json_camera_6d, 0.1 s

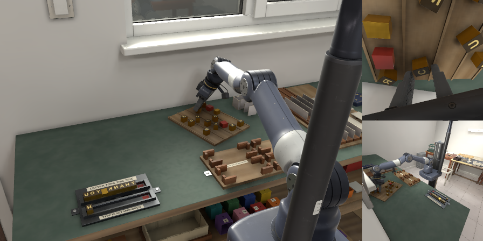R 75 -63 1481, -39 69 61, -42 45 -79, 31. Base. Camera 728, 1 -86 -50
{"arm": {"position": [0.075, -0.063, 1.481], "rotation": [0.820, 0.560, -0.120, -0.423, 0.452, -0.785], "gripper": 0.031}, "base": [0.000, 0.000, 0.000]}

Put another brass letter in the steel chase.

{"arm": {"position": [0.075, -0.061, 1.483], "rotation": [0.822, 0.555, -0.127, -0.424, 0.447, -0.788], "gripper": 0.000}, "base": [0.000, 0.000, 0.000]}
